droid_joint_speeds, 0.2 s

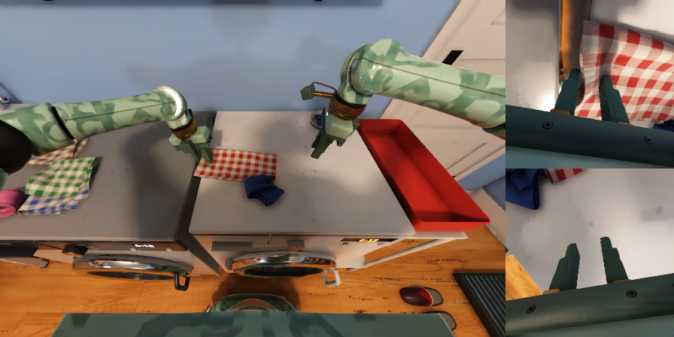R joints 101 45 -87 106 126 -103 17, 499 -175 967, 3 15 -99, 97 -25 -1, 28. L joints 95 37 -98 85 121 -84 66, 553 165 861, -2 -21 -98, -9 -97 21, 25. Torso joints 270. Base. Head 0 52. Camera 170 0 1298, 62 0 -78, 0 -100 0

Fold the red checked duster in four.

[0.00, 0.00, 0.00, -0.01, 0.00, 0.00, -0.01, 0.74, 0.12, -0.17, -0.13, -0.02, -0.04, -0.19, 0.23, 0.86, 0.000, 0.000, 0.000, 0.00, 0.00, 0.00]
